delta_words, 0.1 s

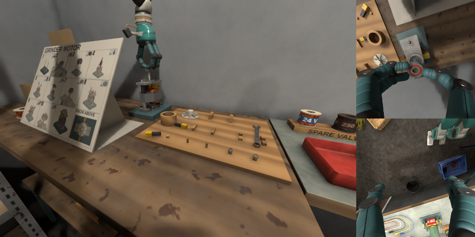R 393 2 -202, 0 100 0, -72 0 70, 126, tips 0 -75 146, 12 74 147, -12 74 147. L -119 12 545, 1 100 2, -72 -1 69, 23, tips 0 21 129, 12 -19 130, -12 -19 131. Base. Head 44 23. Camera 197, 0 38 92, 100 0 0

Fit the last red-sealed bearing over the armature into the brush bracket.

R right 0 L down 4 tipaway 1 close 15t500495497i500503498m500504498 B500500500
